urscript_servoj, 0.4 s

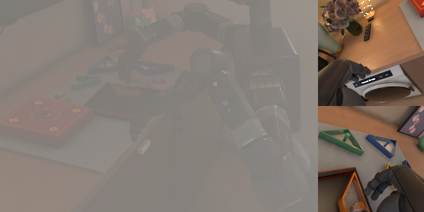R joints 104 60 -98 114 -124 102 -67, 495 -358 84, 0 -3 -100, 47 -88 3, 25, tips 15 27 124, 24 67 125, 6 67 125, -10 41 60, -22 40 55. L joints 0 77 56 136 90 -103 35, 325 377 242, 0 0 -100, -100 0 0, 96, tips 15 12 123, 21 -106 124, 4 -106 125, -13 -107 122, -28 -104 102. Torso joints 182. Base. Camera 281 1496 837, 4 -91 -42, -100 -6 4
servoj([1.8128, 1.0501, -1.7190, 1.9848, -2.1721, 1.7799, -1.1685]) # right
rq_move(187) # right
set_thumb([0.015, 0.027, 0.124]) # right
set_index([0.024, 0.067, 0.125]) # right
set_middle([0.006, 0.067, 0.125]) # right
set_ring([-0.010, 0.041, 0.060]) # right
set_little([-0.022, 0.040, 0.055]) # right
servoj([0.0003, 1.3392, 0.9765, 2.3687, 1.5690, -1.7913, 0.6171]) # left
rq_move(0) # left
set_thumb([0.015, 0.012, 0.123]) # left
set_index([0.021, -0.106, 0.124]) # left
set_middle([0.004, -0.106, 0.125]) # left
set_ring([-0.013, -0.107, 0.122]) # left
set_little([-0.028, -0.104, 0.102]) # left
set_torso([0.182])
set_base([0.000, 0.000, 0.0000])

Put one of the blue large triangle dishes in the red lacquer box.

servoj([1.8339, 1.2649, -1.6967, 1.9643, -2.1923, 1.7279, -1.3104]) # right
rq_move(184) # right
set_thumb([0.015, 0.026, 0.124]) # right
set_index([0.024, 0.068, 0.125]) # right
set_middle([0.007, 0.068, 0.125]) # right
set_ring([-0.010, 0.039, 0.064]) # right
set_little([-0.021, 0.039, 0.059]) # right
set_base([0.000, 0.000, -0.0001])
